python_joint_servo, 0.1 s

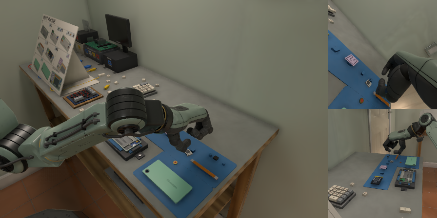R joints 66 16 107 36 -80 -51, 440 -472 56, 25 -25 -94, 94 -15 29, 5, tips 22 38 128, 24 72 130, 8 52 90, -13 48 80. Torso joints 554. Camera 40 -660 461, 67 48 -56, 58 -82 -2
arm.servo_j([1.156, 0.271, 1.874, 0.635, -1.395, -0.896])
arm.gripper.move(0.005)
arm.move_thumb(0.022, 0.038, 0.128)
arm.move_index(0.024, 0.072, 0.130)
arm.move_middle(0.008, 0.052, 0.090)
arm.move_ring(-0.013, 0.048, 0.080)
torso.move(0.554)

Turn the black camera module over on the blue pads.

arm.servo_j([1.175, 0.395, 1.709, 0.663, -1.478, -0.831])
arm.gripper.move(0.004)
arm.move_thumb(0.022, 0.038, 0.129)
arm.move_index(0.024, 0.073, 0.130)
arm.move_middle(0.008, 0.053, 0.090)
arm.move_ring(-0.014, 0.048, 0.080)
